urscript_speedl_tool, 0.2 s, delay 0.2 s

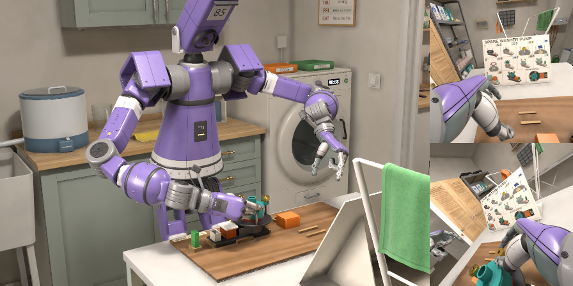R 97 546 1434, 72 35 60, 64 0 -77, 7, tips 14 33 123, 16 65 126, 6 44 64, -10 42 57. L 329 500 1570, -33 88 -33, -71 0 71, 45, tips 15 -6 125, 15 -88 126, 6 -44 74, -10 -40 66. Base. Camera 665, -1 24 97, 100 3 0

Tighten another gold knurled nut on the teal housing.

speedl(in_tool([-0.001, -0.003, 0.002, -0.45, 0.00, 0.18]), a=5) # right
rq_move(255) # right
set_thumb([0.000, 0.000, 0.000]) # right
set_index([0.000, 0.000, 0.000]) # right
set_middle([0.000, 0.000, 0.000]) # right
set_ring([0.000, 0.000, 0.000]) # right
speedl(in_tool([0.000, 0.000, 0.000, 0.00, 0.00, 0.00]), a=5) # left
rq_move(135) # left
set_thumb([0.000, 0.000, 0.000]) # left
set_index([0.000, 0.000, 0.000]) # left
set_middle([0.000, 0.000, 0.000]) # left
set_ring([0.000, 0.000, 0.000]) # left
set_base([0.000, 0.000, 0.00])
